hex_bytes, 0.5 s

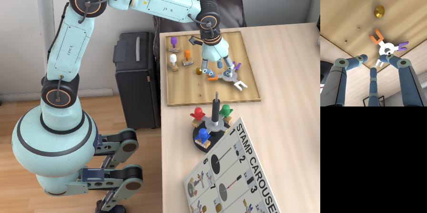R 154 807 888, 21 97 8, 91 -23 36, 34, tips 0 -25 146, 21 13 147, -22 12 146. Base. Camera 1644, -5 74 67, 100 7 0

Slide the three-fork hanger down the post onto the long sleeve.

90EA5398585E8A35C5C25800800800800800800800800800800800800
